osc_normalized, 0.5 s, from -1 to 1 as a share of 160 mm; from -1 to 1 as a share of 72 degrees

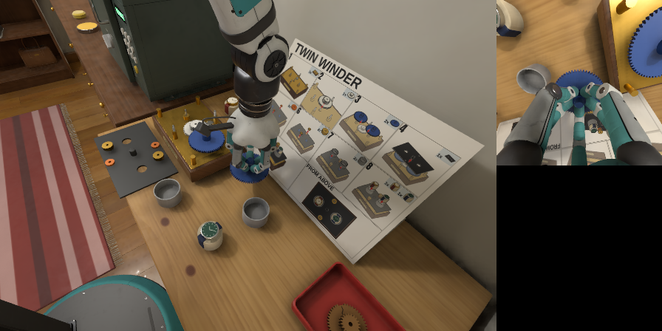R 590 87 79, 0 0 -100, 90 44 0, 16, tips 0 -16 147, 15 -4 146, 10 13 146, -9 13 147, -16 -5 146. Camera 396 -240 505, 33 57 -76, 89 -45 5

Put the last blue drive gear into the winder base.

[-0.175, 0.583, 0.330, 0.000, 0.000, 0.000, 0.98, 0.000, 0.000, 0.000, 0.000, 0.000, 0.000, 0.000, 0.000, 0.000, 0.000, 0.000, 0.000, 0.000, 0.000, 0.000]
